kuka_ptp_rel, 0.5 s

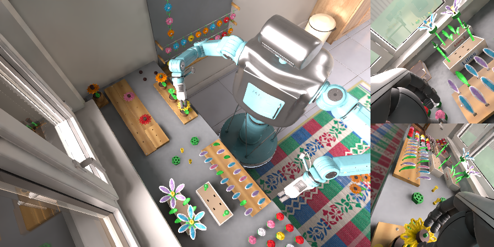R joints -17 46 36 131 79 -81 -30, 346 -363 143, 0 1 -100, 73 68 0, 27, tips 15 25 124, 24 67 126, 7 67 125. L joints 78 81 -71 128 63 -58 39, 471 312 202, 0 0 -100, -97 25 0, 28, tips 15 -25 124, 24 -68 126, 6 -68 125. Torso joints 229. Base. Camera 880 120 1248, -35 -31 -88, -62 78 -3

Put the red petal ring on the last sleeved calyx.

R: PTP_REL {A1 7.55, A2 7.27, A3 -1.40, A4 -9.59, A5 1.44, A6 0.59, A7 4.45}
R: GRIP(37.6)
R: SET_thumb({thumb_x 0.0, thumb_y -1.5, thumb_z 0.0})
R: SET_index({index_x 0.0, index_y 1.9, index_z 0.0})
R: SET_middle({middle_x 0.0, middle_y 2.0, middle_z 0.0})
L: GRIP(27.6)
